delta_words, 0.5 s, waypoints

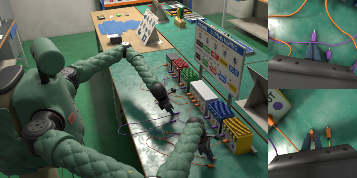R 318 1008 942, 41 91 -11, -27 0 -96, 13. L 168 1007 1321, 40 91 12, 28 0 -96, 2. Camera 1024, -4 52 85, 100 7 0

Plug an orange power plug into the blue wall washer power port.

R right 0 tipaway 0 close 13 L left 5 up 15 near 1 tipnear 5 tipleft 17 close 2
